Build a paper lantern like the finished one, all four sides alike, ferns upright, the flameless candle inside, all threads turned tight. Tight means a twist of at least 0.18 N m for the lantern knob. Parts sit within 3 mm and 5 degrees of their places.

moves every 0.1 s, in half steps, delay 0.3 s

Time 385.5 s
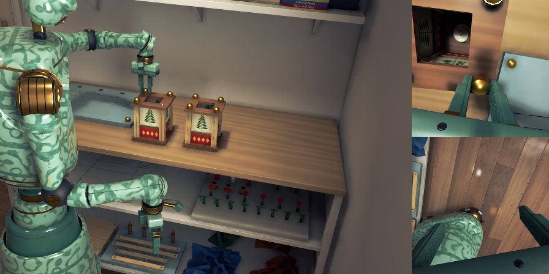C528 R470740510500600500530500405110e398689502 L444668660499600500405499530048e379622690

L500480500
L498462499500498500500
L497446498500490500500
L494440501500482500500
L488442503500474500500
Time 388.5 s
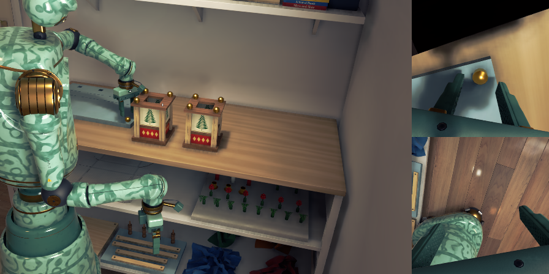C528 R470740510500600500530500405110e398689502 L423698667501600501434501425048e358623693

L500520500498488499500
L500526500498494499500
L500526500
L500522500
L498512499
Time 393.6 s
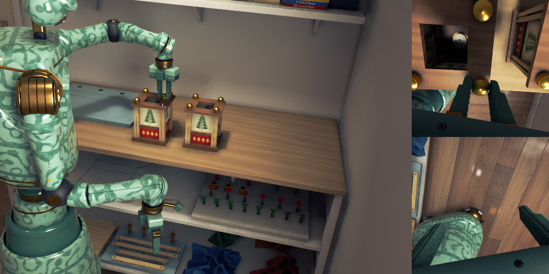C528 R470740510500600500530500405110e398689502 L467661631501600501594500466024e409606675

L495502489499500502500
L492504480
L492508484499500502500
L496510492
L498510499
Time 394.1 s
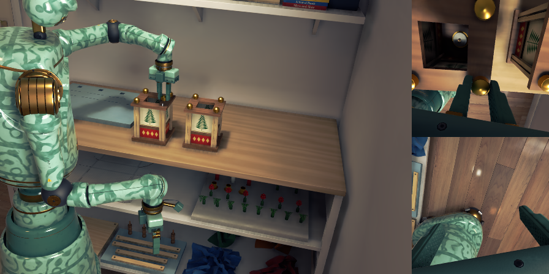C528 R470740510500600500530500405110e398689502 L466663630500600500594500466024e410607675

L500508500
L498504499
hold
hold
hold
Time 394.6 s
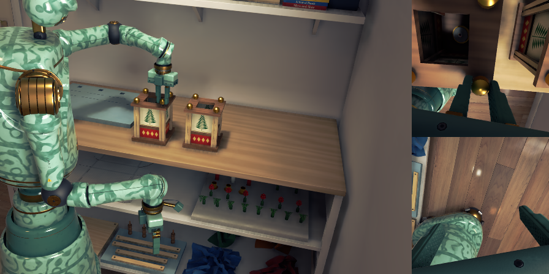C528 R470740510500600500530500405110e398689502 L466665628500600500594500466024e410608675

L500506500
L500512500
L500508500
L499502502500510500500
L499502502500546500500
L500502500500582500500
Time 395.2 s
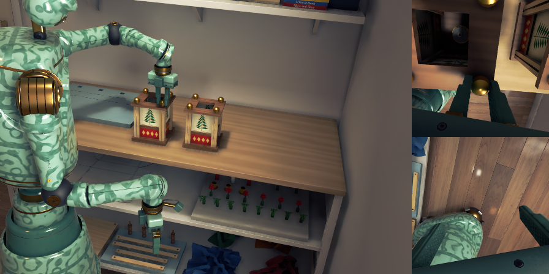C528 R470740510500600500530500405110e398689502 L466667628500600500594500466025e411609674

L500502500500602500500
L500502500500608500500
L500502500500610500500
L500502500501610498500e500536497
L500502500501610498500
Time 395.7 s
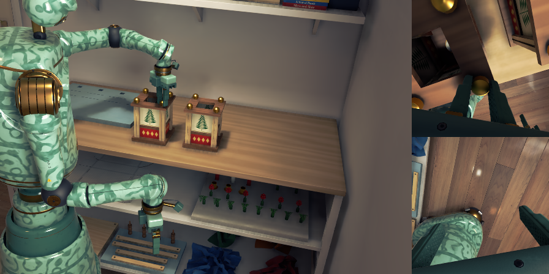C528 R470740510500600500530500405110e398689502 L466667628499600500555500417024e411614674

L500502500500608500500
L500502500500608500500
L500502500501610498500e499536494
L500502500501610498500
L500502500500610500500
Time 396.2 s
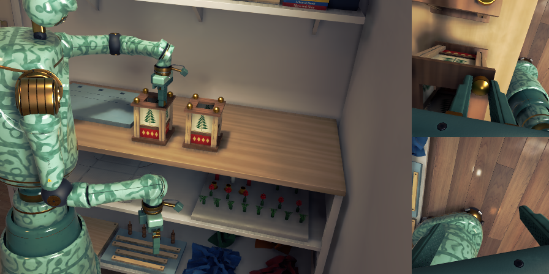C528 R470740510500600500530500405110e398689502 L466667628499600500456500410024e411622673

L500502500498610499500
L500502500500610497500e498538489
L500502500501610498500
L500502500501610498500
L499502502500610497500e498514496
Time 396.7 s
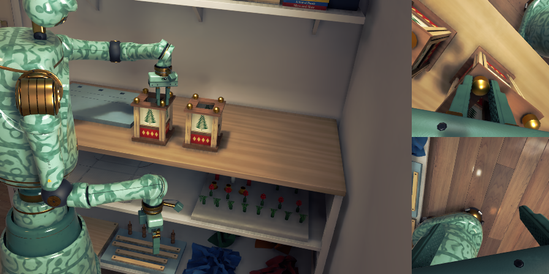C528 R470740510500600500530500405110e398689502 L466667628499600500400499492024e411630671

L499502502500610497500e497506500
L499502502501610498500e498506499
L499502502500610500500e498504499
L499502502500610500500e499500502
L499502502501610498500e499500502
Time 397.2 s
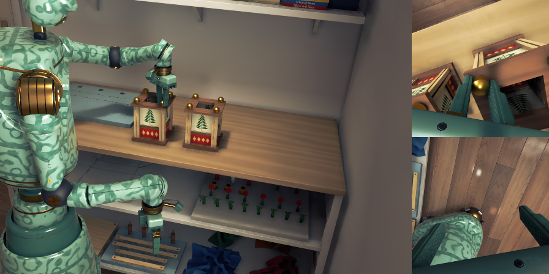C528 R470740510500600500530500405110e398689502 L466667628499600500435500576024e411633670

L499502502501608498500e497504500
L499502502500610500500e498506499
L499502502500608500500e500502500
L499502502501596498500
L499500502500558500500
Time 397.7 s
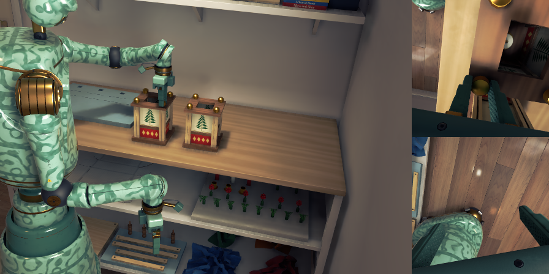C528 R470740510500600500530500405110e398689502 L466667628499600500542500591024e411634669

L499500502500520500500
hold
hold
L499502502500500500510
L499502502500492500500
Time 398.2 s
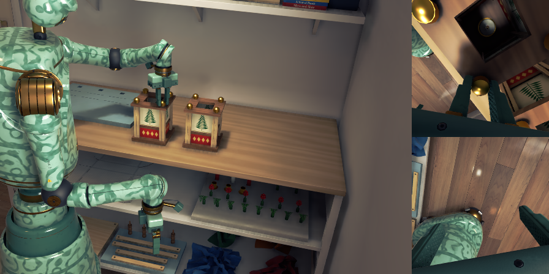C528 R470740510500600500530500405110e398689502 L466667628499600500584501554024e411635669

L499502502500462500500
L500498500500432500500
L498498499500410500500
L498498499500398500500
L500498500500392500500
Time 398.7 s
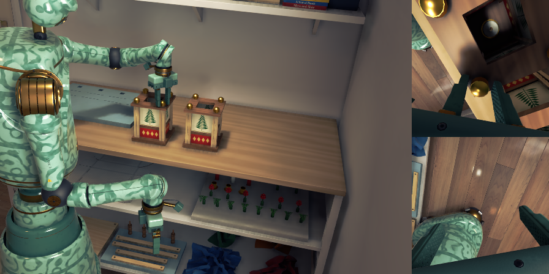C528 R470740510500600500530500405110e398689502 L466667628499600500566501575034e411632670

L500498500500392500500
L500498500500392500500e497478508
L498498499500392500500
L498500499500392500500
L500500500500392500500
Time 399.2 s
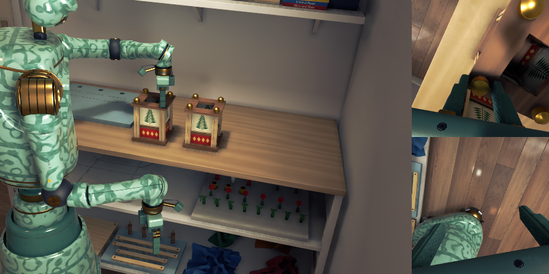C528 R470740510500600500530500405110e398689502 L466667628500600500481500598034e411625673

L500498500500392500500
L498498499500392500500
L498498499497392500500
L500498500497394500500
L499500502500394500500
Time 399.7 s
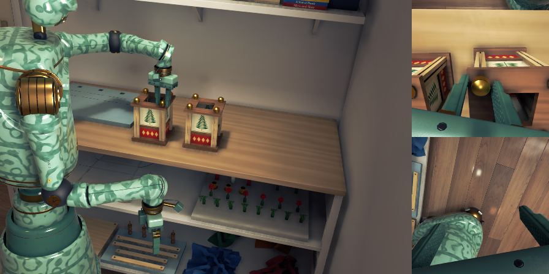C528 R470740510500600500530500405110e398689502 L466667628500600501403500522034e411616674

L498500499500392500500
L498498499499390502500
L498498499499392502500
L500498500500392500500
L500498500500392500500
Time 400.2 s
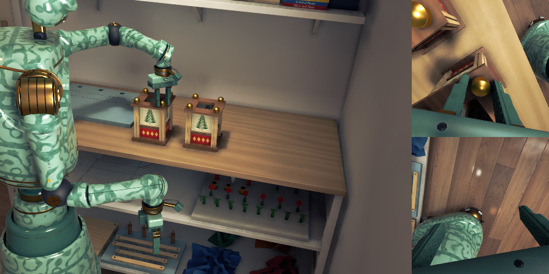C528 R470740510500600500530500405110e398689502 L466667628500600500432500427034e410608675

L498500499499392502500
L498500499499392502500
L500498500500394500500
L498498499500394500500
L498498499500404500500
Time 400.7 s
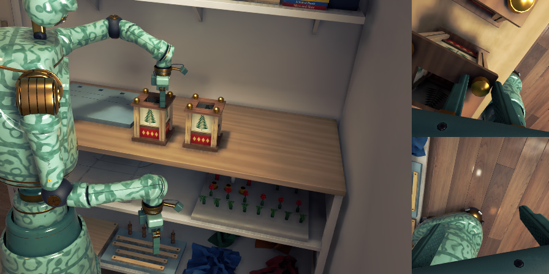C528 R470740510500600500530500405110e398689502 L466667628499600500528500404034e411600673

L500500500500420500500
L500500500500452500500
hold
hold
hold
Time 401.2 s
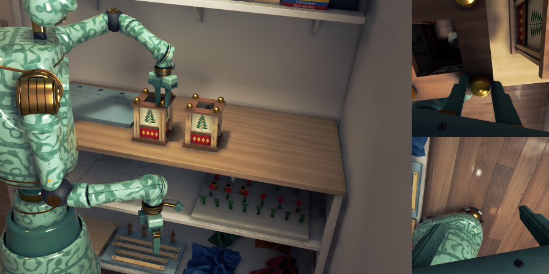C528 R470740510500600500530500405110e398689502 L466667628500600500587500451034e411594672

L498498499500502500482
L498498499500508500500
L500498500500534500500
L500498500500562500500
L500498500500586500500
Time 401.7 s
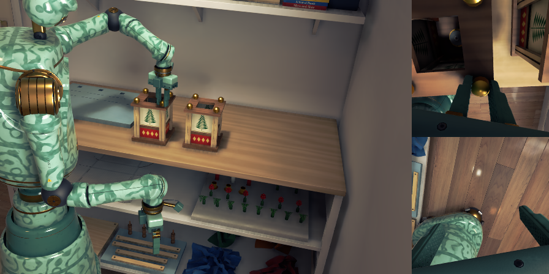C528 R470740510500600500530500405110e398689502 L466667628500600500587500451024e411594672

L500498500500602500500
L500498500498608499500
L500498500498608499500
L500498500500608500500
L500498500500608500500
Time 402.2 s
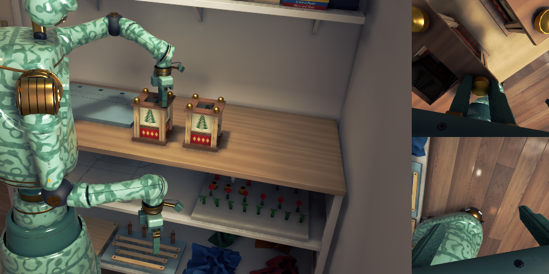C528 R470740510500600500530500405110e398689502 L466667628499600500523500403024e411601673

L500498500500608497500
L500498500500608497500
L500498500500608500500
L500498500500608500500
L500498500501608498500
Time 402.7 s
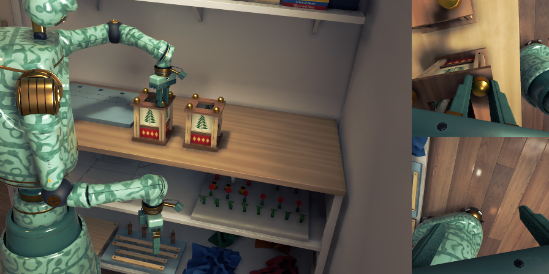C528 R470740510500600500530500405110e398689502 L466667628500600500435500424024e411607674

L500498500501608498500
L500498500501608498500
L500498500501608498500e500534497
L500498500500608497500
L500498500498610499500
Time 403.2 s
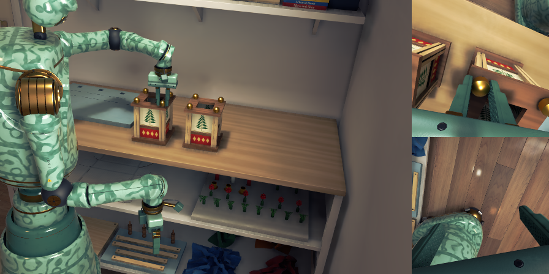C528 R470740510500600500530500405110e398689502 L466667628499600500402499518024e411614674

L498498499498610499500
L497498500498608499500
L499498502500608497500
L499498502500608497500
L499498502500608500500e501536488
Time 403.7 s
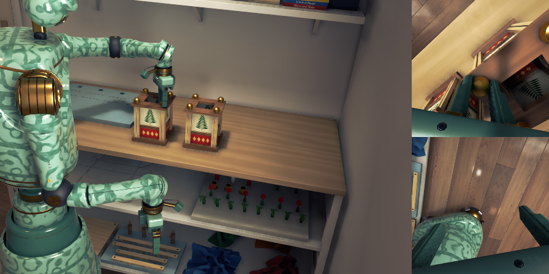C528 R470740510499600500530500405110e398689502 L466667628499600500475500597024e411624673

L497498500500608500500
L497498500500608500500
L497498500500606500500
L499498502501592498500
L499498502501574498500
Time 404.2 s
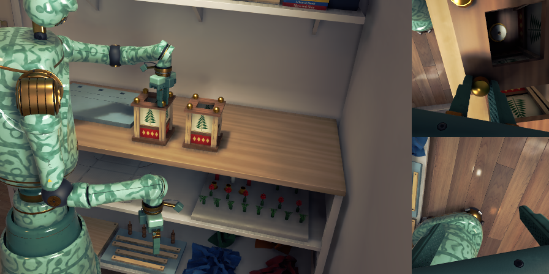C528 R470740510499600500530500405110e398689502 L466668628499600500572501570024e411633670

L499498502500542500500
L497498500500514500500
hold
hold
L497498500500496500510
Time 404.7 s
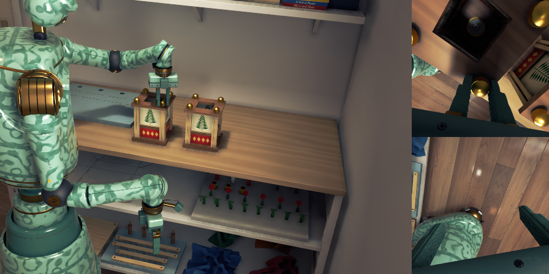C528 R470740510500600500530500405110e398689502 L466668628499600500598501522024e411637668

L497498500500488500500
L497498500500456500500e499494504
L498500499500420500500
L500500497500400500500
L500498500500394500500
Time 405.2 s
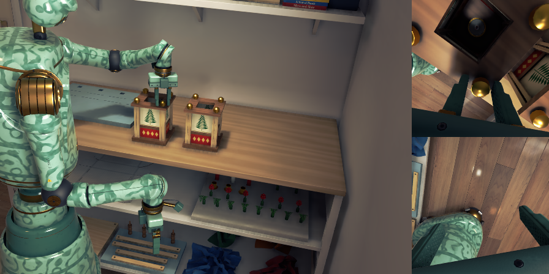C528 R470740510500600500530500405110e398689502 L466667628499600500596501529034e411637668

L500498500500392500500
L500498500500392500500
L498498499498392499500e499476509
L498500499498392499500
L498500499499392502500
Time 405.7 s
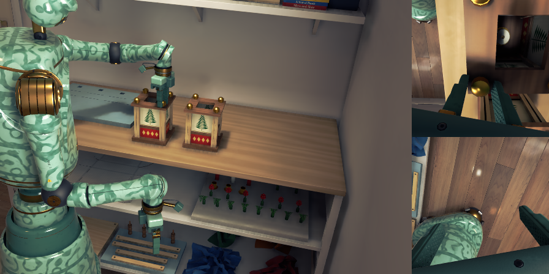C528 R470740510500600500530500405110e398689502 L466667628499600500520500598034e411627672

L500498500499392502500
L500498500500392500500
L497498500500394500500
L498498499500392500500
L500498500499390502500
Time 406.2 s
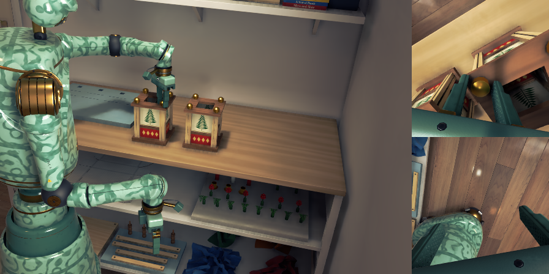C528 R470740510500600500530500405110e398689502 L466668628500600500425500567034e410619674

L500498500499392502500
L498498499500392500500
L498498499500392500500
L500498500500392500500
L500500500499392502500e502482497
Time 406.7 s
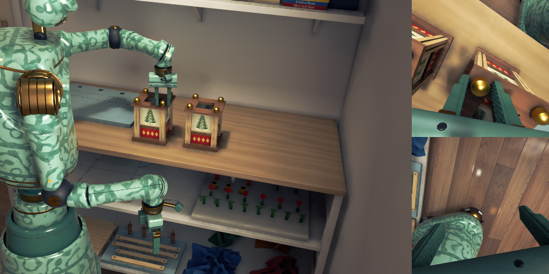C528 R470740510500600500530500405110e398689502 L466667628500600500405500469034e411611675

L498500499499392502500
L497498500500392500500
L498498499500392500500
L498498499500392500500
L500498500500392500500
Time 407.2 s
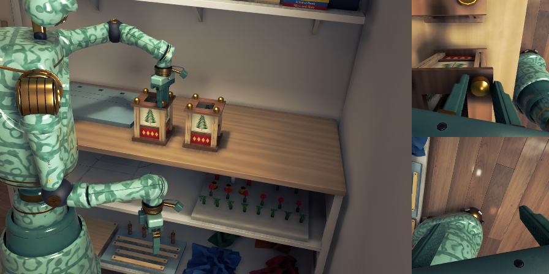C528 R470740510500600500530500405110e398689502 L466667628500600500478500402034e411604674

L500498500500392500500
L498498499500392500500
L498498499498396499500
L500500500498410499500
L500500500499446502500
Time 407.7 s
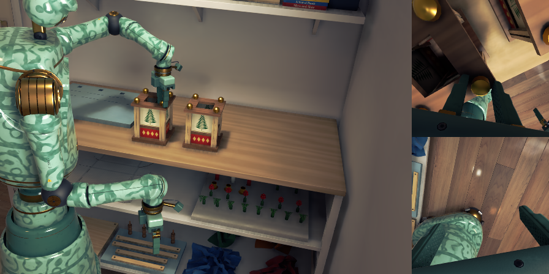C528 R470740510500600500530500405110e398689502 L466667628500600500574501432034e411596672

hold
L498498499500498500500
L497498500
hold
hold
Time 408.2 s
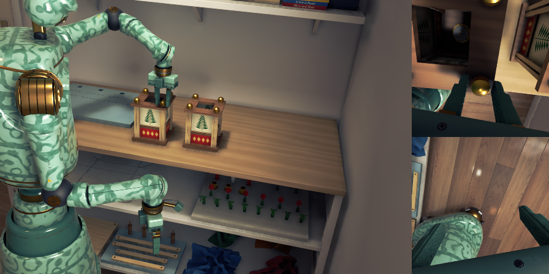C528 R470740510500600500530500405110e398689502 L466667628499600500595500470034e411593671

hold
L500500500500502500482
L500500500500510500500
L498498499500538500500
L497498500500570500500
L498498499500592500500
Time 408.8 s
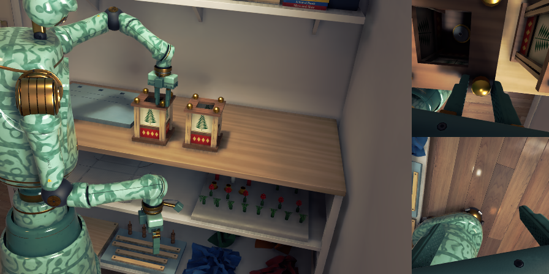C528 R470740510500600500530500405110e398689502 L466667628499600500594500467024e411593671

L498498499501604498500
L498498499501608498500
L498498499500608500500
L498498499500608500500
L498498499500610500500
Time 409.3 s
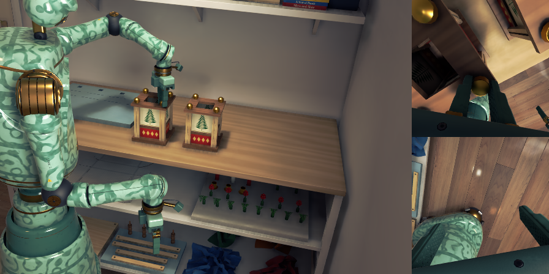C528 R470740510500600500530500405110e398689502 L466667628500600500536500407024e411600673

L498498499500608500500
L498498499500608500500
L498498499500608500500
L498498499498608499500
L498498499498608499500
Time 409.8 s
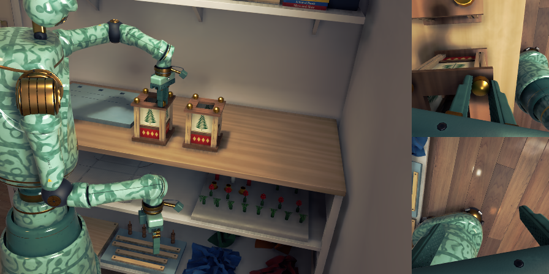C528 R470740510500600500530500405110e398689502 L466667628499600500446500416024e411606674

L498498499500610500500
L498498499501610498500
L498498499501608498500
L498498499500608500500
L498498499500608500500
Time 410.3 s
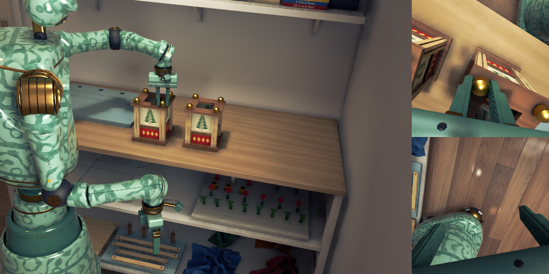C528 R470740510499600500530500405110e398689502 L466667628499600500401499515024e411615674

L498498499498608499500
L498498499498608499500
L498498499500608500500
L497498500500608500500e499536492
L497498500498608499500
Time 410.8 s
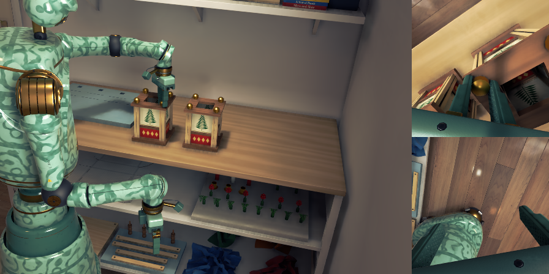C528 R470740510500600500530500405110e398689502 L466667628499600500463500593024e411623673

L499498502498608499500
L499498502500610500500
L499498502501606498500
L499498502501598498500
L499498502500584500500
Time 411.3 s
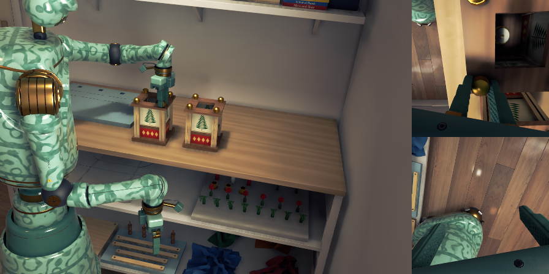C528 R470740510500600500530500405110e398689502 L466668628499600500562501579024e411632670

L499498502500548500500
L499498502500516500500
hold
hold
L499498502500496500510
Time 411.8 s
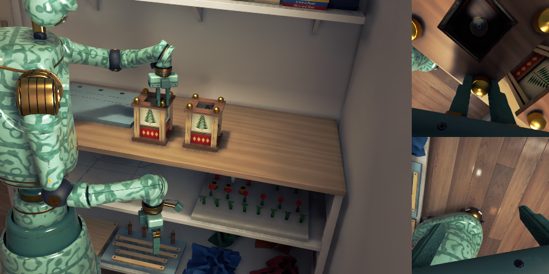C528 R470740510500600500530500405110e398689502 L466668628499600500596501529024e411636668

L499498502500488500500e498504499
L497498500500456500500
L498500499500420500500
L498500499500400500500
L498498499500394500500
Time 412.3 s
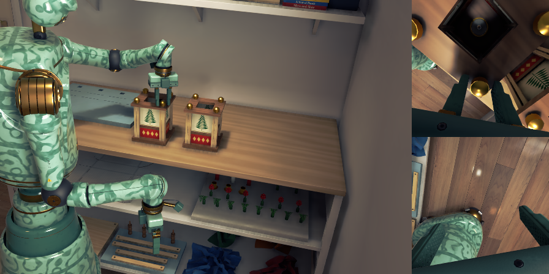C528 R470740510500600500530500405110e398689502 L466667628499600500590501543034e411635669

L500498500500392500500
L500498500500392500500e499476509
L498498499498392499500
L498498499498392499500
L500500500499392502500
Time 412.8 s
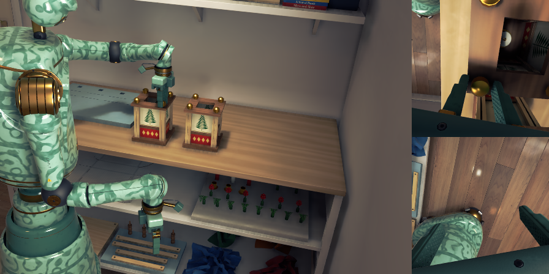C528 R470740510500600500530500405110e398689502 L466667628499600500522500598034e411628672

L500498500499392502500
L498498499500392500500
L498498499500392500500
L500498500499392502500
L500498500499392502500
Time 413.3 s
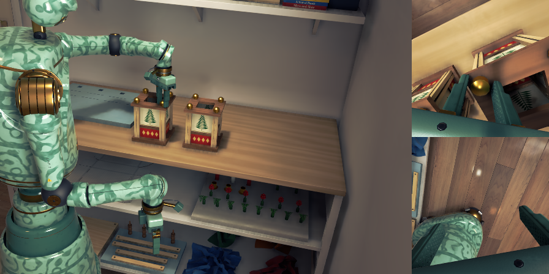C528 R470740510500600500530500405110e398689502 L466667628500600500420500560034e410619674

L498498499500392500500
L498498499500392500500
L498498499500392500500
L500500500499390502500
L500500500499392502500
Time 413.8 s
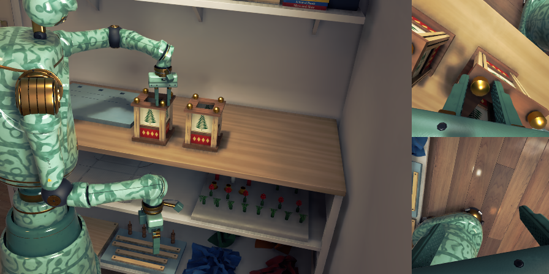C528 R470740510500600500530500405110e398689502 L466667628500600500404500471034e410612675

L498498499500392500500
L498498499500392500500
L498498499500392500500
L500498500500392500500
L500498500500392500500
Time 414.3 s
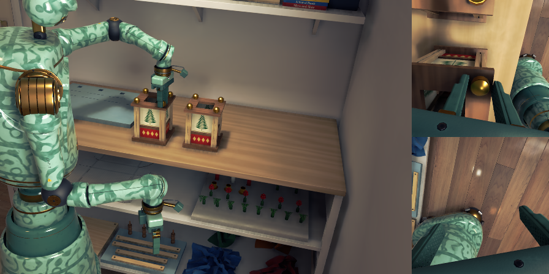C528 R470740510500600500530500405110e398689502 L466667628500600500477500403034e411604674

L497498500499392502500
L498498499497394500500
L500500500500398500500
L498500499500408500500
L498498499500444500500
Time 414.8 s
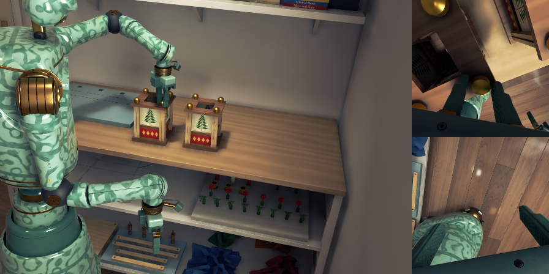C528 R470740510500600500530500405110e398689502 L466667628500600499579500439034e411594672

hold
L500500500500498500500
L500500500
L500498500500502500482
hold
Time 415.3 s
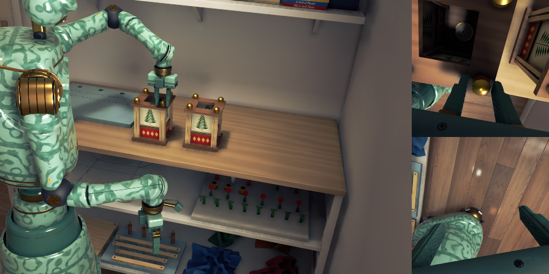C528 R470740510500600500530500405110e398689502 L466667628499600500598500478034e411591670

L497500500500510500500
L497500500500540500500
L497500500500570500500
L497500500500592500500
L500500500501604498500
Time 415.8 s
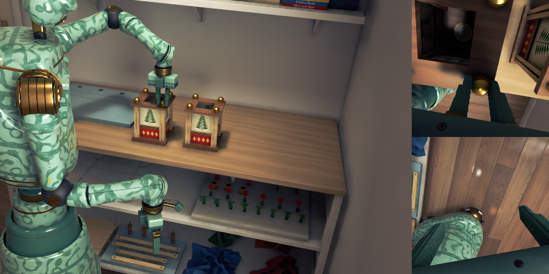C528 R470740510500600500530500405110e398689502 L466667628499600500594500465024e411592671

L500498500501608498500
L500498500500608500500
L500498500498608499500
L500498500498608499500
L500498500500610500500
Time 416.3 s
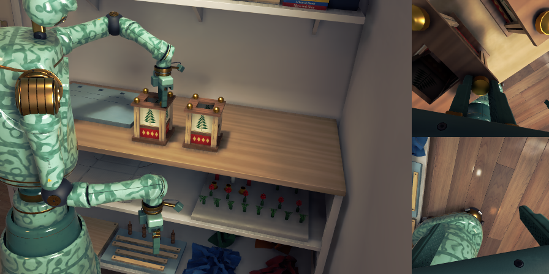C528 R470740510500600500530500405110e398689502 L466667628499600500524500403024e411600673

L500498500500608500500
L498498499498608499500
L498498499498608499500
L498498499500608500500
L498498499500608500500
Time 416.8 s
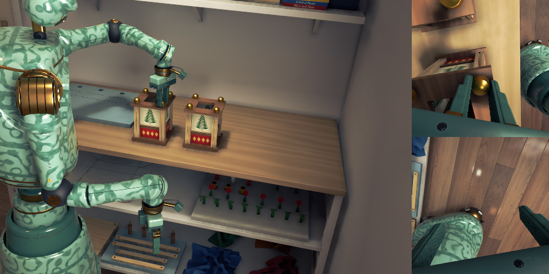C528 R470740510500600500530500405110e398689502 L466667628499600500428499430024e410608674

L498498499498610499500
L498498499498608499500
L498498499501608498500e500534497
L498498499501608498500
L498498499498608499500
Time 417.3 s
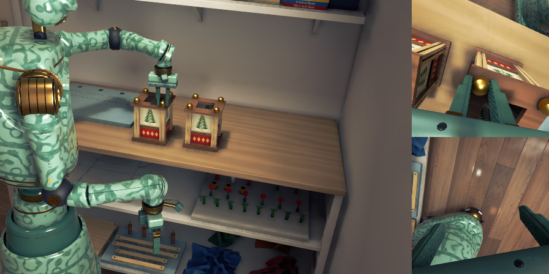C528 R470740510500600500530500405110e398689502 L466667628499600500404499527024e410615674

L498498499498608499500
L498498499498608499500
L498498499498608499500
L497498500498608499500
L497498500498610499500e500536490
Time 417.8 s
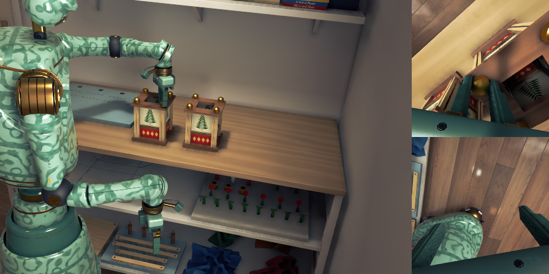C528 R470740510500600500530500405110e398689502 L466667628499600500474500597024e411624673

L497498500500610500500
L499498502501606498500
L499498502501596498500
L499498502500582500500
L499498502500550500500
